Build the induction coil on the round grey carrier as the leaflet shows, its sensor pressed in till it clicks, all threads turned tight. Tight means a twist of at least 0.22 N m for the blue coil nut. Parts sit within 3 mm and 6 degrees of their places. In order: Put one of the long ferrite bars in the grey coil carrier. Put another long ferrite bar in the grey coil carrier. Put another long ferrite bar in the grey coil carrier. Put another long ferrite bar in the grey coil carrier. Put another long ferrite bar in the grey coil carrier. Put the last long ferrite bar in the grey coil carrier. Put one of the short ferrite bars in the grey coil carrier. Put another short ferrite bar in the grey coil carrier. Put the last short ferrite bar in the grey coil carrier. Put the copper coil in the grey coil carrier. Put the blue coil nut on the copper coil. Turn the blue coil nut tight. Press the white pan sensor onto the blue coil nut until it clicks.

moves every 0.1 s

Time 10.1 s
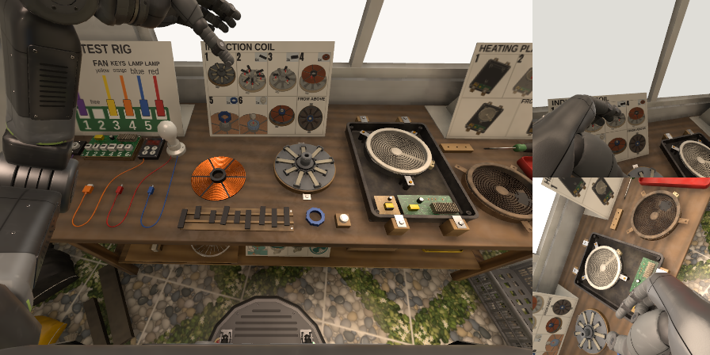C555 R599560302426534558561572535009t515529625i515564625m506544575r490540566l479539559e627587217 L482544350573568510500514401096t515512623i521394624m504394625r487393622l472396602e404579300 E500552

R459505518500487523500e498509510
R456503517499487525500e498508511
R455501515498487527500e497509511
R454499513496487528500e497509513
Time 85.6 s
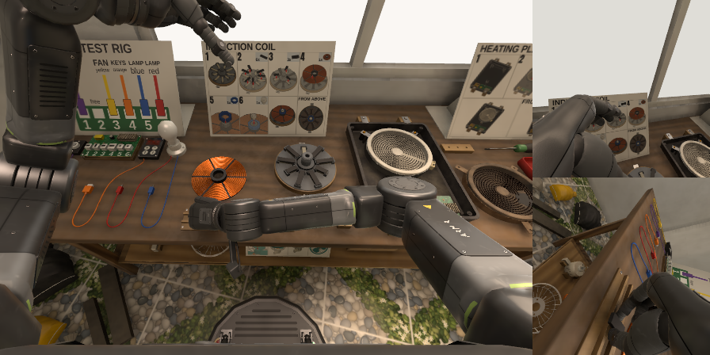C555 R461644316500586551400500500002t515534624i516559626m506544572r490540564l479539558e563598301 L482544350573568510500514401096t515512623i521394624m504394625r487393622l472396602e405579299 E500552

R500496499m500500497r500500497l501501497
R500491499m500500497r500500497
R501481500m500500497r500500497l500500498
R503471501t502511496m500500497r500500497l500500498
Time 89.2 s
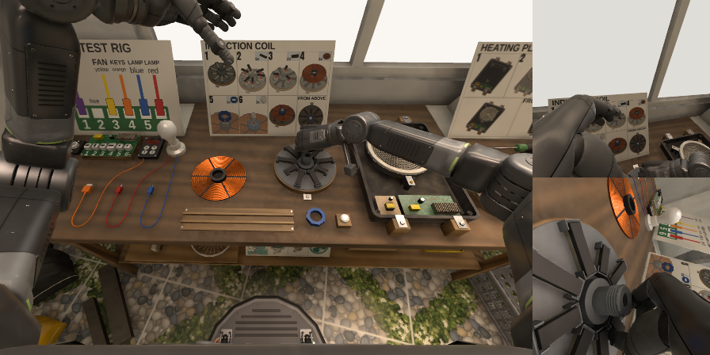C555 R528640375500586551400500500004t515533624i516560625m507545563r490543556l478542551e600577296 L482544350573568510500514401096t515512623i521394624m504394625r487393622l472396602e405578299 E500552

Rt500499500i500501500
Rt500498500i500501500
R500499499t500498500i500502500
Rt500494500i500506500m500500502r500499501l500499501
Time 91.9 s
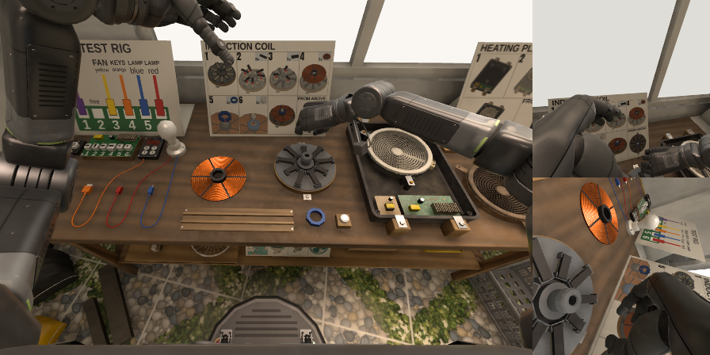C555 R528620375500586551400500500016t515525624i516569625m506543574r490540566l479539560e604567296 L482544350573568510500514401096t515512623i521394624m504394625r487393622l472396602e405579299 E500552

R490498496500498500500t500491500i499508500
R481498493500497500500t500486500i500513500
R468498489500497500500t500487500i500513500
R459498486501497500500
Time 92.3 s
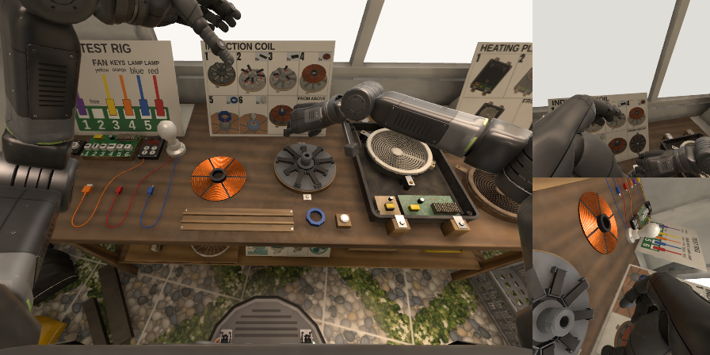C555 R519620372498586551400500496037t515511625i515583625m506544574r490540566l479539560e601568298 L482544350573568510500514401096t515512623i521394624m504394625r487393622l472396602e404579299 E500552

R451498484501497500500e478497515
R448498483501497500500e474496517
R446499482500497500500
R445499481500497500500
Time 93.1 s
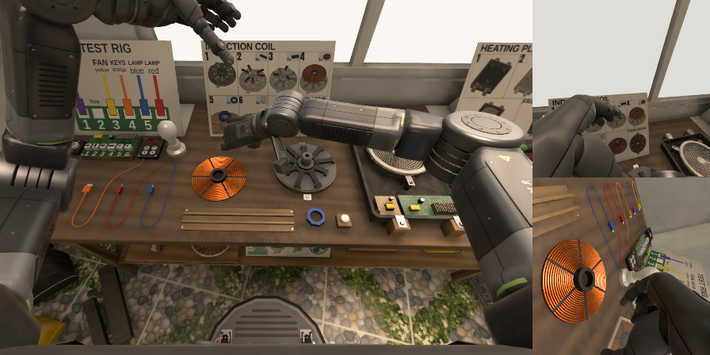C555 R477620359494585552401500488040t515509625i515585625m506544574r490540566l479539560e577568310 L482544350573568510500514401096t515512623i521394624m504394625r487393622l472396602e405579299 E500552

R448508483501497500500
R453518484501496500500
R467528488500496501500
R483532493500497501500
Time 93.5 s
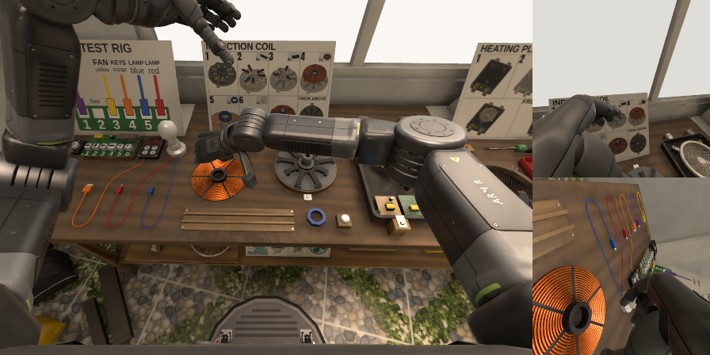C555 R460628353491585552402500483040t515509625i515585625m506544574r490540566l479539560e562572312 L482544350573568510500514401096t515512623i521394624m504394625r487393622l472396602e405579299 E500552

R496529497501497501500
R500521498501497500500
R502510500
R501503499500499500500
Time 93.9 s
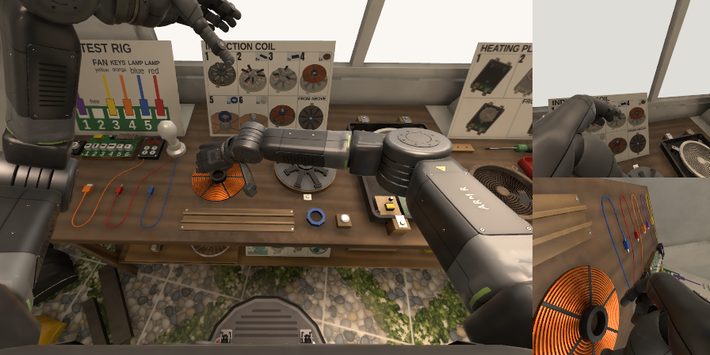C555 R459636353490585552402501480040t515509625i515585625m506544574r490540566l479539560e559577311 L482544350573568510500514401096t515512623i521394624m504394625r487393622l472396602e405579299 E500552

hold
hold
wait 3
R502498499
hold
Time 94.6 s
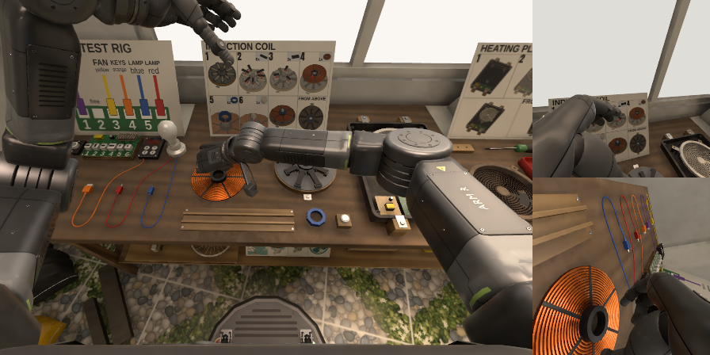C555 R460636353489585552402500479040t515509625i515585625m506544574r490540566l479539560e560578311 L482544350573568510500514401096t515512623i521394624m504394625r487393622l472396602e405579299 E500552

hold
hold
R501510500
R501520500t500503500i500497500
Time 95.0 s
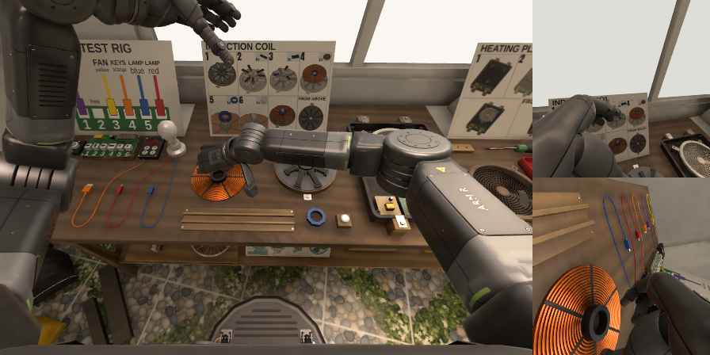C555 R460639353490585552402501479040t515509625i515585625m506544574r490540566l479539560e560578311 L482544350573568510500514401096t515512623i521394624m504394625r487393622l472396602e405579299 E500552

R501523499t500505500i500495500
R500516498i500495500
R500508499t500504500i500495500
R501504499t500503500i500495500
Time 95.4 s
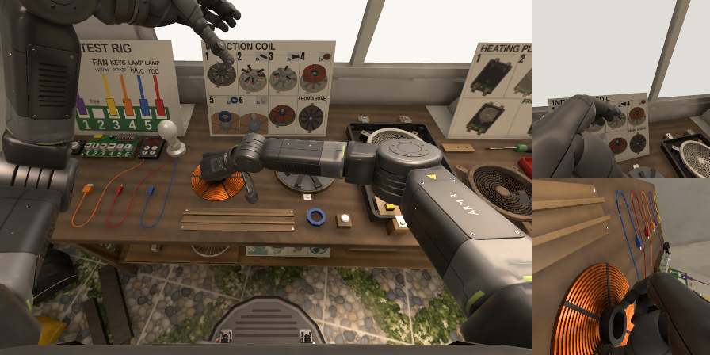C555 R459644353489585552402500479032t515514625i515579625m506544574r490540566l479539560e558582309 L482544350573568510500514401096t515512623i521394624m504394625r487393622l472396602e405579299 E500552

Rt500503500i500495500
Rt500504500i500495500
Ri500495500
Rt501502500i501497500
Rt501507499i501492499m500500499r500500498l500500499
Rt502513498i502486498m500500497r500500497l501500497
R501500499t502514498i502485497r500500497
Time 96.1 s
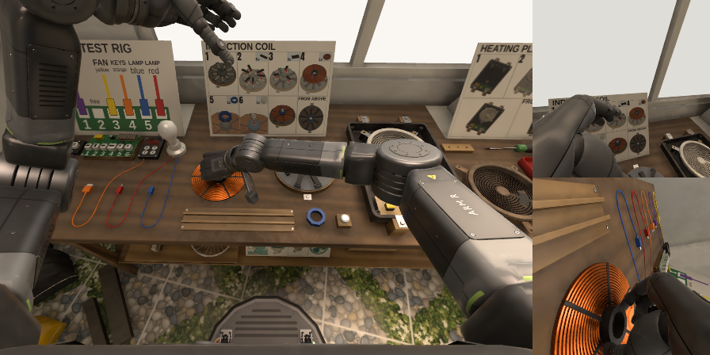C555 R460645353489585552402500479027t515517624i515576625m506543572r490540564l479539558e558582309 L482544350573568510500514401096t515512623i521394624m504394625r487393622l472396602e405579299 E500552

Rt501515498i502484497m500500497r500500497l501500497
Ri502484497m501500497r500500497
R501498499m501500497r500500497l500500498
R501496499m500500497r500500497l500500498
R501489499
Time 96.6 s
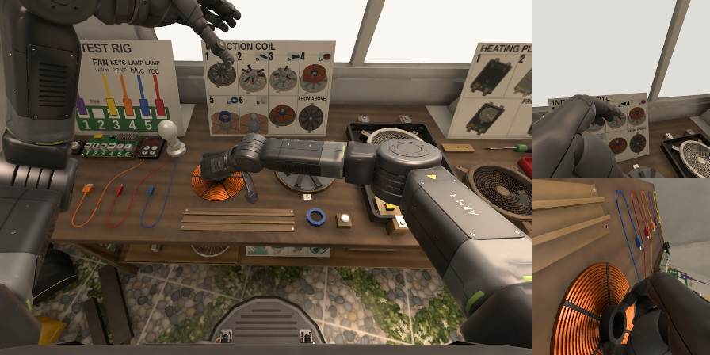C555 R460644353489585552402500479027t515517625i515575625m507543568r490540560l479539554e558582309 L482544350573568510500514401096t515512623i521394624m504394625r487393622l472396602e405579299 E500552

R501481499t501515497m500500497r500501497l500501498e503488504
R501470499e505482506
R501461498e506478506
R506454499m500501498r499501499l500501499e510475506
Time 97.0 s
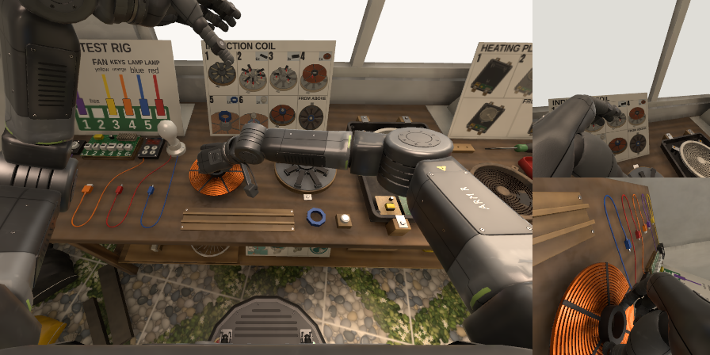C555 R460635353489585552402501479027t515517624i515575625m507544565r490541557l479540552e560576311 L482544349573568510500514401096t515512623i521394624m504394625r487393622l472396602e405578299 E500552

R515449501
R530458503
R544472505m500501499r500501499l500501499
R555488506
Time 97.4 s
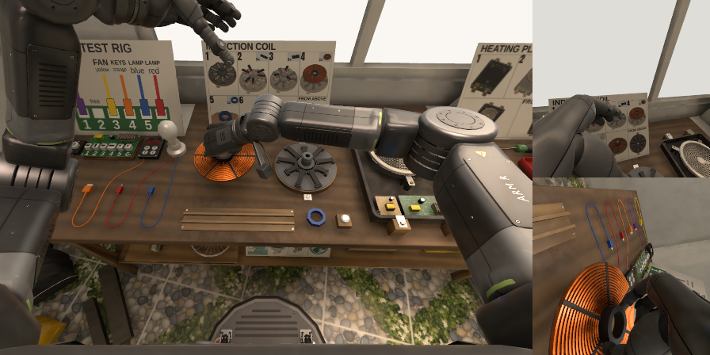C555 R470619355489585552402500479028t515517624i515575625m507545563r490542557l478542551e571568311 L482544350573568510500514401096t515512623i521394624m504394625r487393622l472396602e405579299 E500552

R558496506
R558498506e545497484
R557498506e543496482
R557498506500501500500e540497480
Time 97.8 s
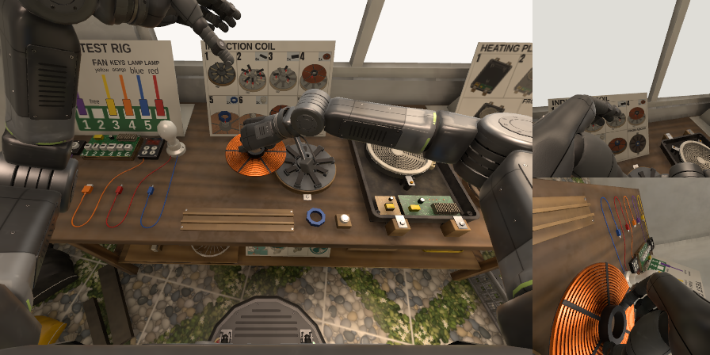C555 R492618358489585552402500479028t515517624i515575625m507545563r490542556l478542551e589566305 L482544349573568510500514401096t515512623i521394624m504394625r487393622l472396602e405579299 E500552

R558498506e538499478
R557499506e535500477
R557500506e532502476
R552503505e526504478
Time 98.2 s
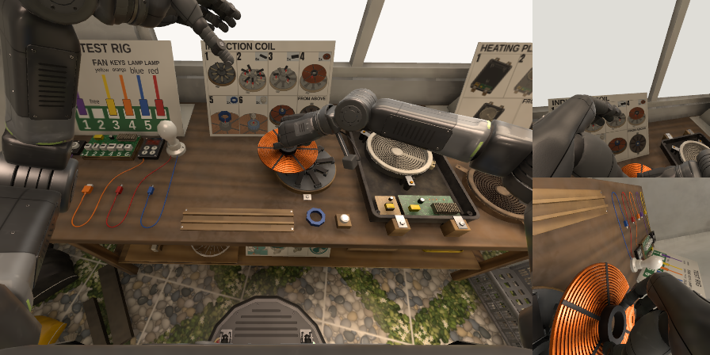C555 R515619361489585552402500480028t515517624i515575625m507545563r490542556l478542551e604567296 L482544350573568510500514401096t515512623i521394624m504394625r487393622l472396602e405579299 E500552

R544508505e520506481
R530514503e511508488
R516516502e504508494
R504511499
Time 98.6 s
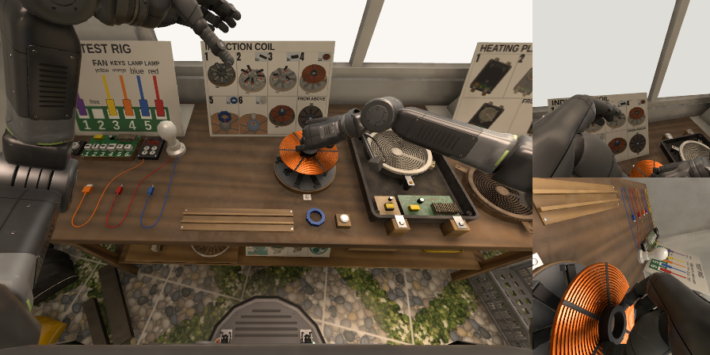C555 R528624363489585552402500480028t515517624i515575625m507545563r490542556l478542551e609570291 L482544350573568510500514401096t515512623i521394624m504394625r487393622l472396602e404579299 E500552

R500505499
R499500499
hold
hold
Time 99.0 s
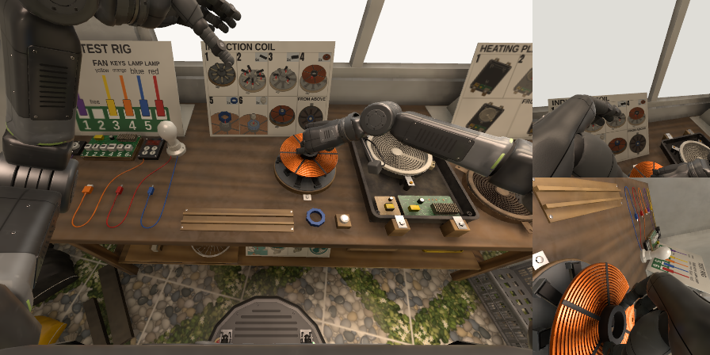C555 R528626363490585552402500480028t515517624i515575625m507545563r490542556l478542551e609570290 L482544350573568510500514401096t515512623i521394624m504394625r487393622l472396602e405579299 E500552

hold
hold
R498498498
hold
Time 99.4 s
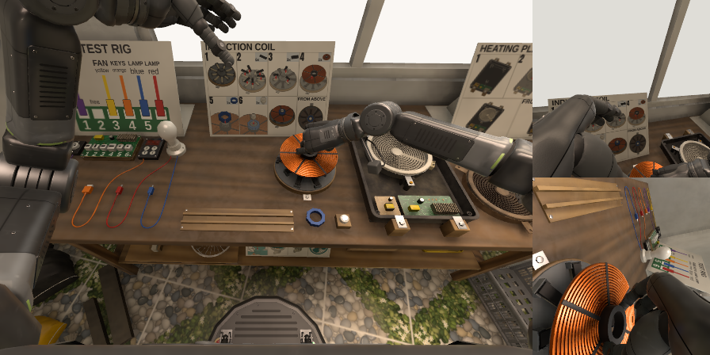C555 R528626363490585552402500480028t515517624i515575625m507545563r490542556l478542551e609570290 L482544350573568510500514401096t515512623i521394624m504394625r487393622l472396602e404579299 E500552

hold
hold
R499500500
R498503500
R498506500
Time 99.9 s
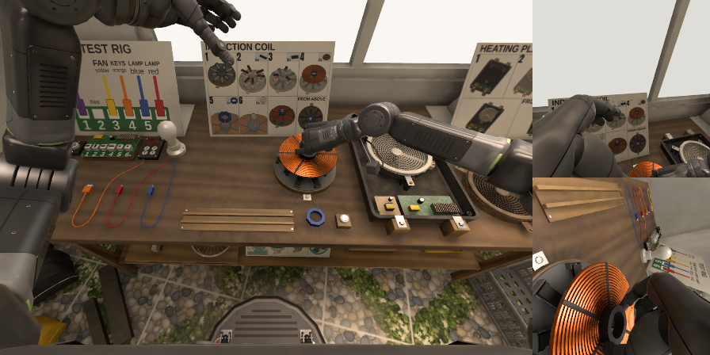C555 R528627363490585552402500480028t515517624i515575625m507545563r490542556l478542551e609571291 L482544350573568510500514401096t515512623i521394624m504394625r487393622l472396602e404579299 E500552

R499508499
R500512499
R500514499
R500513499
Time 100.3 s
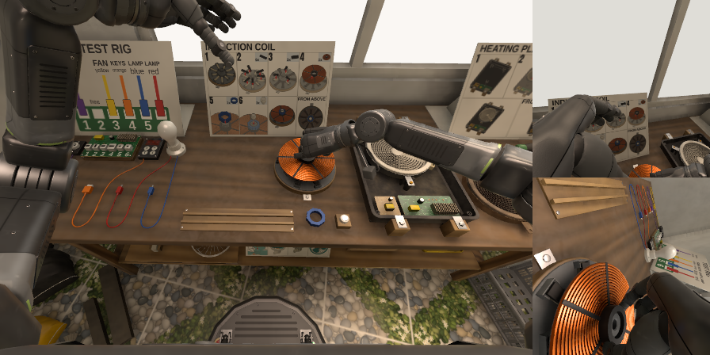C555 R528632363490585552402500480028t515517624i515575625m507545563r490542556l478542551e608574291 L482544350573568510500514401096t515512623i521394624m504394625r487393622l472396602e405579299 E500552

R500511499t500511498i501488498r500501500
R500508499t500504500i500496500
R500504499t500499500i500501500r500499500
Rt500499500i500501500r500499500
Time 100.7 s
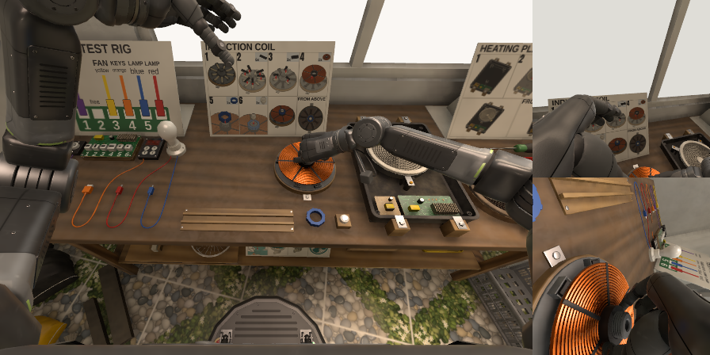C555 R528636363490585552402500480030t515516625i515576626m507545563r490542556l478542551e607576291 L482544350573568510500514401096t515512623i521394624m504394625r487393622l472396602e404579299 E500552

Rt500499500i500502500
Rt500498500i500502500
Rt500495500i500505500m500499502r500500501l500499501
Rt500492500i500509500m500499505r500498503
Rt500494500i500507500m500500506r500499506l500499504
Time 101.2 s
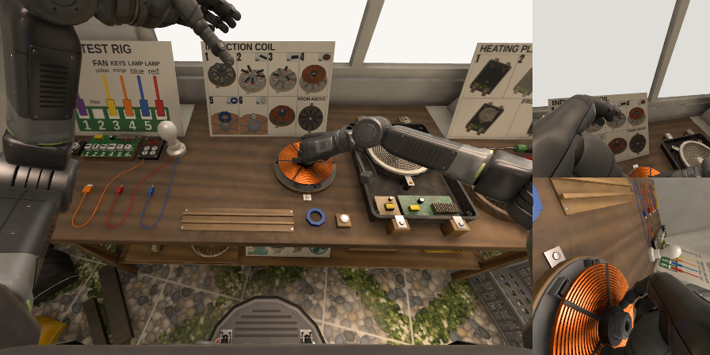C555 R528636363490585552402500480038t515510625i515583626m507544565r490541557l478541552e607576291 L482544350573568510500514401096t515512623i521394624m504394625r487393622l472396602e405579299 E500552

Rm500500506r500499504l501497504
R499497499m500500506r500500503l501498505
R499492499m500499505r500500502l501499504
R500485495498499500500r500500502
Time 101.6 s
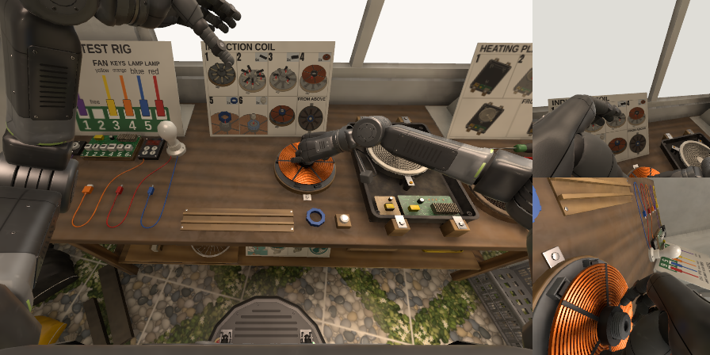C555 R527635363490585552402500480043t515507624i515586626m507544573r490540562l479539557e607575291 L482544350573568510500514401096t515512623i521394624m504394625r487393622l472396602e405579299 E500552

R501477488494497498500r500500502e504484502
R502475477490494496500r500500502l500500501
R503481461487493495500r500500502l500500501
R505489449486492495500
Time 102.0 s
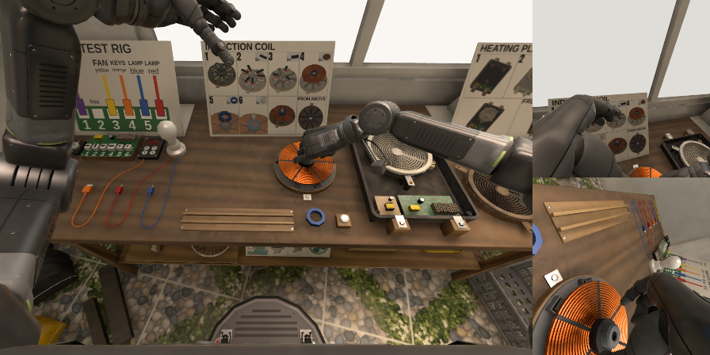C555 R529627354490591541404502474043t515507624i515586626m507544574r490540565l479539559e610569290 L482544350573568510500514401096t515512623i521394624m504394625r487393622l472396602e405579299 E500552

R505495443486492495500r500500501e514490488
R505499442487492495500e513492488
R505504442486492495500e511495489
R504511449486492495500e506501493
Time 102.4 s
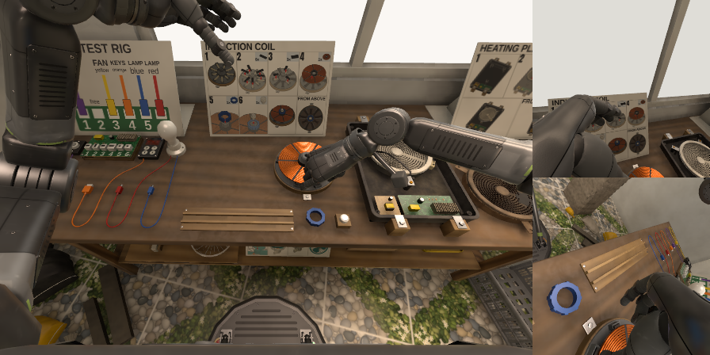C555 R531627331493597524407503463043t515507624i515586626m507544574r490540566l479539559e615566286 L482544350573568510500514401096t515512623i521394624m504394625r487393622l472396602e404579300 E500552

R502520462486492495500e498506501
R501526477486493495500
R500524490487494496500
R499517497490495497500
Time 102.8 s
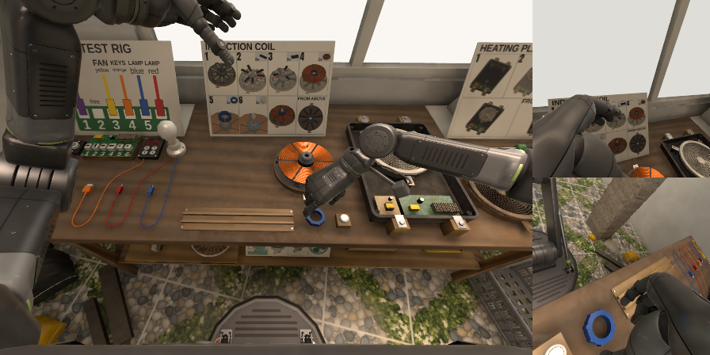C555 R532636320498600505411501454043t515507624i515586626m507544574r490540566l479539559e613569288 L482544350573568510500514401096t515512623i521394624m504394625r487393622l472396602e405579300 E500552

R499508500495497498500
hold
hold
R500498499500500500500
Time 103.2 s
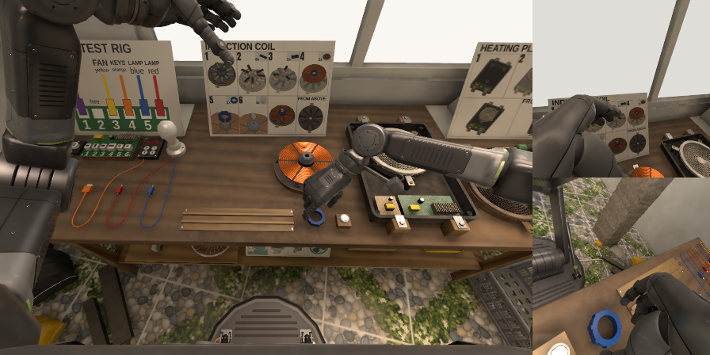C555 R532638320500600500413500451043t515507624i515586626m507544574r490540566l479539559e611571289 L482544350573568510500514401096t515512623i521394624m504394625r487393622l472396602e405579299 E500552

hold
R499500500
R499507499
R499514498t500501500i500499500
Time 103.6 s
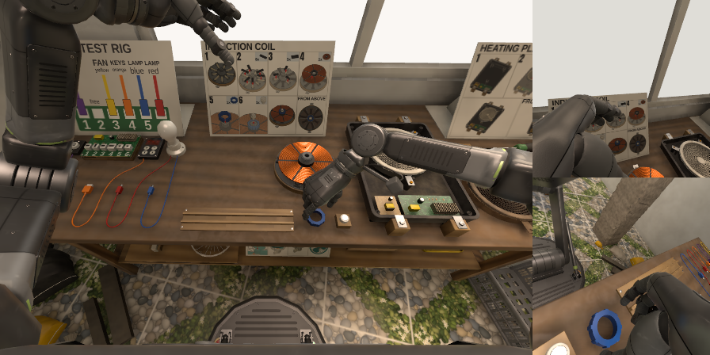C555 R532639320500600500413500451043t515507624i515586626m507544574r490540566l479539559e610571290 L482544350573568510500514401096t515512623i521394624m504394625r487393622l472396602e405579299 E500552

R499517498t500504500i500496500
R499515499
R500510499t500504500i500496500
R500504499t500504500i500495500
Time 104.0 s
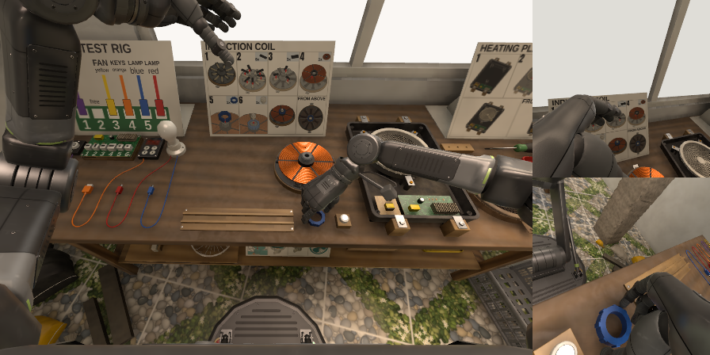C555 R532645319500600500413500451037t515511624i515582626m507544574r490540566l479539559e609574290 L482544350573568510500514401096t515512623i521394624m504394625r487393622l472396602e405579299 E500552

hold
Rt500503500i500495500
Rt500503500i500495500
Rt500504500i500494500
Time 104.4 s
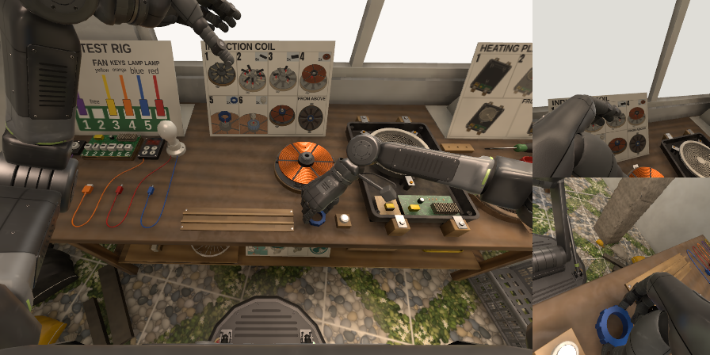C555 R532645319500600500413500451031t515514624i515577626m507544574r490540566l479539559e609574290 L482544350573568510500514401096t515512623i521394624m504394625r487393622l472396602e405579299 E500552

Rt500501500i500498500
Rt500506499i500494499m500500499r500500499l500500499
Rt500512499i501488498m500500497r500500497l501500497
Rt501515498i502486497
Rm500500497r500500497l501501497
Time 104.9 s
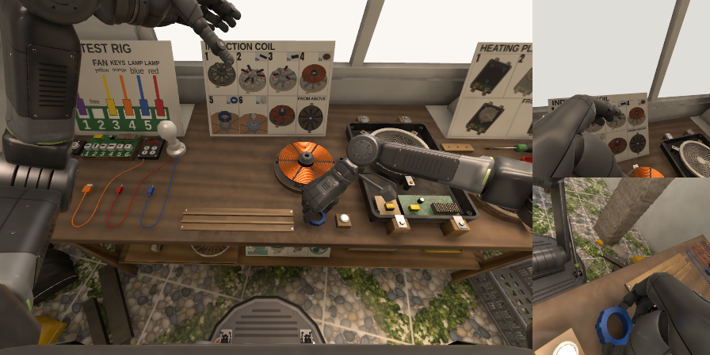C555 R532645319500600500413500451028t515516624i515574625m507544571r490540563l479539557e609574290 L482544350573568510500514401096t515512623i521394624m504394625r487393622l472396602e405579299 E500552

Rt501516498i502484497m500500497r500500497
R500496499m500500497r500500497l500500498
R500491499m500500497r500500497l500500498
R500483499
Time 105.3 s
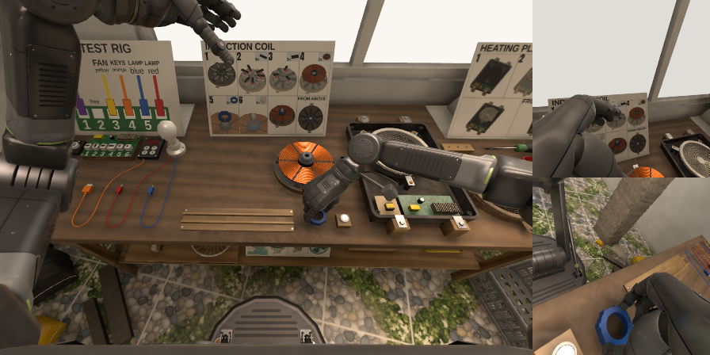C555 R532643319500600500413500451028t515516625i516574626m507544567r490540559l479540554e610574289 L482544350573568510500514401096t515512623i521394624m504394625r487393622l472396602e405579299 E500552

R500475500500501500500t501516497m500500497r500501497l500501498e504488500
R499465501500504500500e505483500
R499459509500507500500m500500497l500501498e504480501
R498459524500508500500m500501498r499501499e497483507
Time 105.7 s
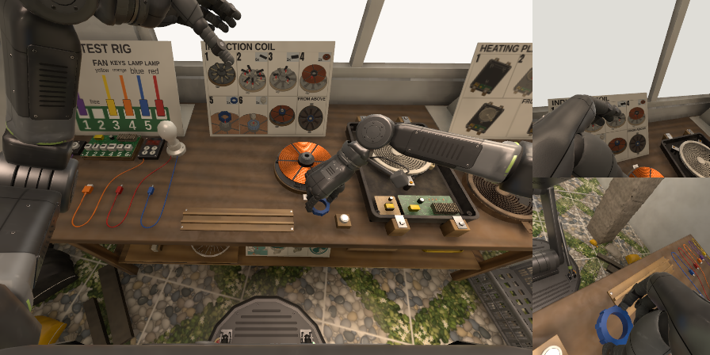C555 R532630322500600500410500457028t515516624i516574626m507544564r490541557l479541552e612568289 L482544350573568510500514401096t515512623i521394624m504394625r487393622l472396602e405579300 E500552

R497468540500508500500e488487515
R495482552500508500500
R494493558500509500500r500502499l500501499
R494498559500509500500
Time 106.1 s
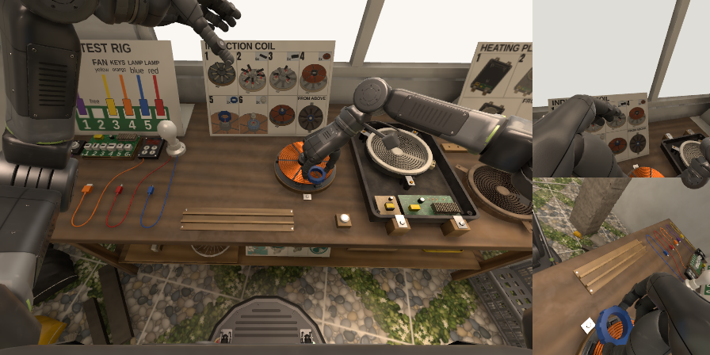C555 R530623343500600500405499468028t515516624i516574626m507545563r490542556l478542551e604565296 L482544350573568510500514401096t515512623i521394624m504394625r487393622l472396602e405579299 E500552

R495500556500508500500e465501524
R496501548501508500500
R497503538501509499500
R498506525501509499500
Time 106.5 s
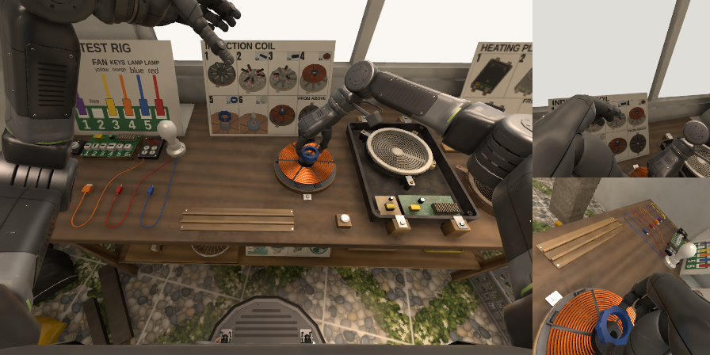C555 R528624361500600499402500479028t515516624i516574626m507545563r490543556l478542550e592566304 L482544349573568510500514401096t515512623i521394624m504394625r487393622l472396602e405578299 E500552

R499507513501507500500
R500504505501504500500
hold
hold
hold
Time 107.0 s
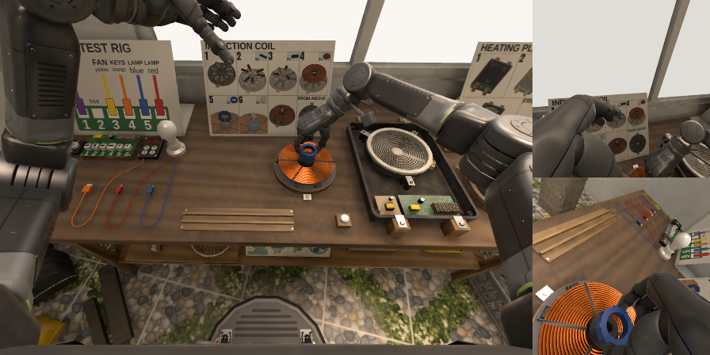C555 R528626363500600500401500484028t515516624i516574626m507545563r490543556l478542550e589567305 L482544349573568510500514401096t515512623i521394624m504394625r487393622l472396602e405578299 E500552

R499503499
R498507499
R498509499
R499507499
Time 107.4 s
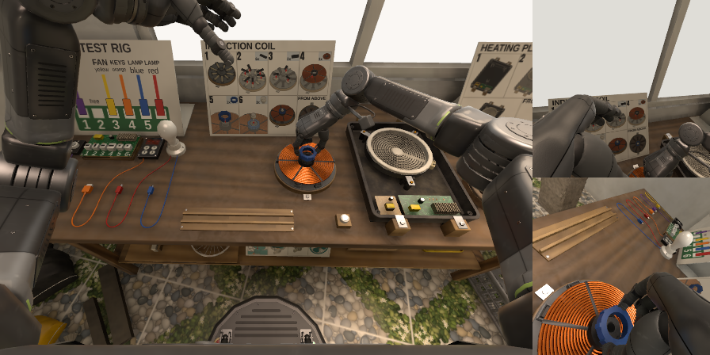C555 R527628363500600500401500484028t515516624i516574626m507545563r490543556l478542550e589568305 L482544349573568510500514401096t515512623i521394624m504394625r487393622l472396602e405579299 E500552

R500505499t502515498i501484497
R500503499500504500500
R500501499500521500500e518496491
R501501499500540500500
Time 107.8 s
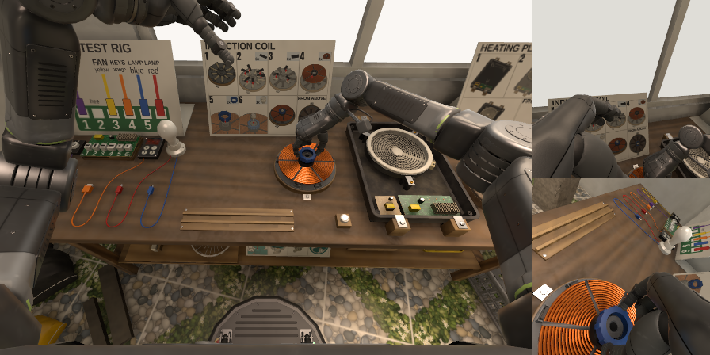C555 R527630363500600500400500494029t516515624i515573625m507545563r490543556l478542550e591568304 L482544350573568510500514401096t515512623i521394624m504394625r487393622l472396602e405579299 E500552

R502501499501546500500e532480484
R502501499501542500500
R502501499500538500500
R501501498500535500500
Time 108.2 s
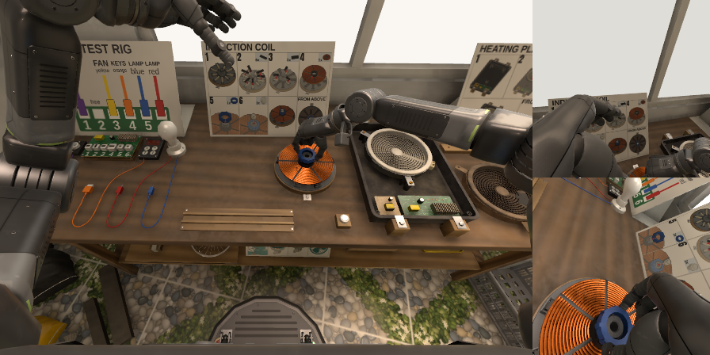C555 R528630364501600500413500549028t516516624i515574626m507545563r490543556l478542550e601561300 L482544350573568510500514401096t515512623i521394624m504394625r487393622l472396602e405579299 E500552

R501501498500533500500
R501502497500532500500e503502498
R501501498500527501500t501509499i501491499e503515497
R501500498500516500500t501501500i500499500
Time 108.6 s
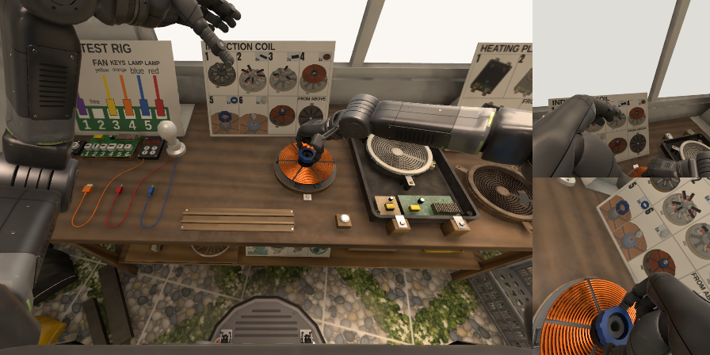C555 R528630364500600500441500581028t514516624i515574626m507545563r490543556l478542550e603559298 L482544350573568510500514401096t515512623i521394624m504394625r487393622l472396602e405579299 E500552

Rt501499500i500501500
Rt501498500i500501500
Rt501497500i500501500
Rt500497500i500501500
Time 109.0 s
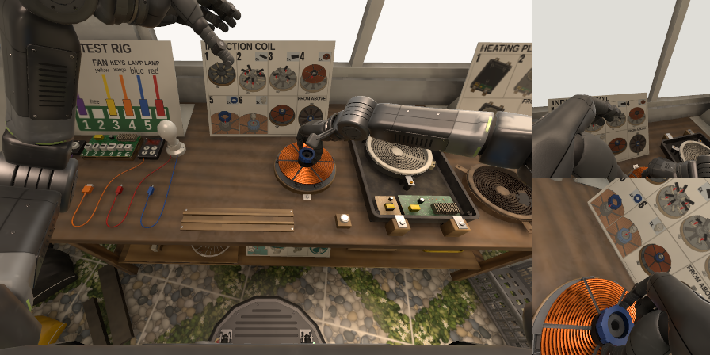C555 R528630363500600500445500583032t515514624i515577626m507545563r490543556l478542550e602560298 L482544350573568510500514401096t515512623i521394624m504394625r487393622l472396602e405579299 E500552

Rt500493500i500509499m500499504r500499502l500499501
Ri501511499m500499507r500498506l501498505
Rt500497500i501507500m500499507r500499504l500498504
R500498499i500501500m500500506r500497504l501499506
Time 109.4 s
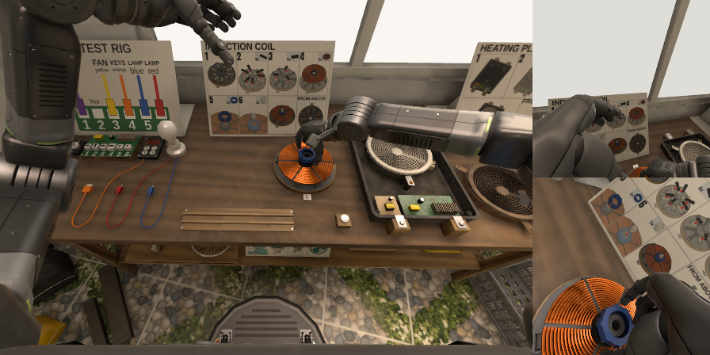C555 R528631363500600500445500583042t515508624i515587625m507543570r490541560l478540554e602560298 L482544350573568510500514401096t515512623i521394624m504394625r487393622l472396602e405579299 E500552

R503498495m500500504r500498504
R506498492l501499504
R513498495500498500500l500500502
R519499500500496500500m500500501r500501502l500500501
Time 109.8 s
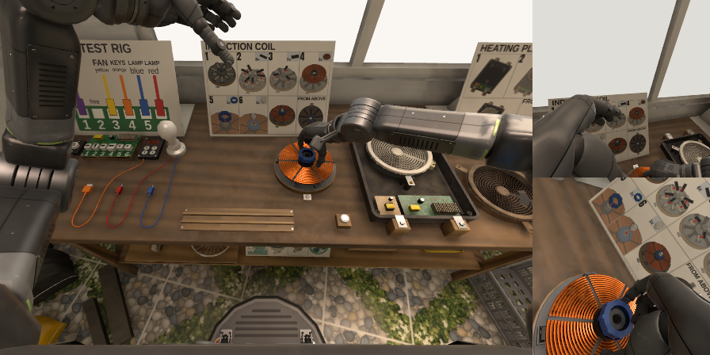C555 R530630362500600500444500583043t515508624i515588625m507543573r490539564l479539559e605560297 L482544350573568510500514401096t515512623i521394624m504394625r487393622l472396602e405579299 E500552

R525499500500495500500
R525500494500494500500i500496500
R521500486500494500500i500495501
R515499480500494500500i501494501
